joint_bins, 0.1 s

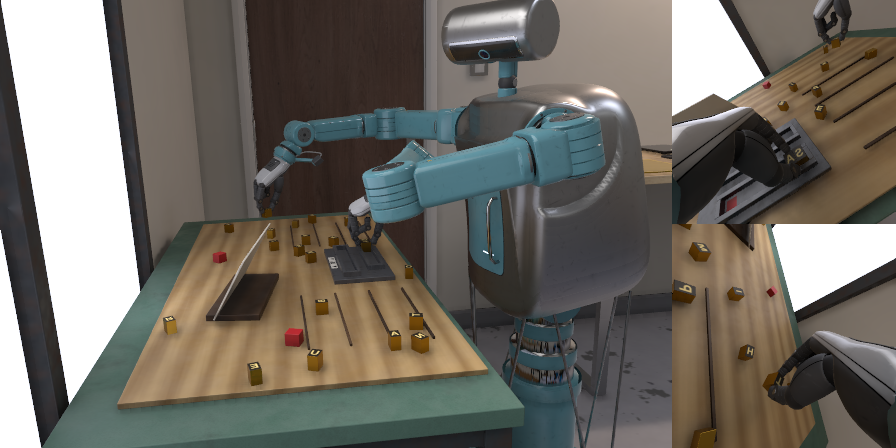R joints 102 66 -92 88 87 -50 -20, 610 -396 80, 14 -22 -97, 79 61 -2, 7, tips 15 31 124, 16 63 125, 6 44 64. L joints 89 -1 -92 117 39 -98 118, 384 -120 48, -1 -26 -97, -100 1 1, 12, tips 14 -28 125, 15 -64 126, 6 -45 63. Torso joints 227. Base. Camera 587 1141 401, -10 -97 -24, -99 12 -4

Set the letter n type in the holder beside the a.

127 128 130 130 148 121 92 0 128 128 128 128 128 128 128 128 128 132 134 131 134 132 129 124 54 128 131 128 128 125 128 128 128 129 128 128 128 128
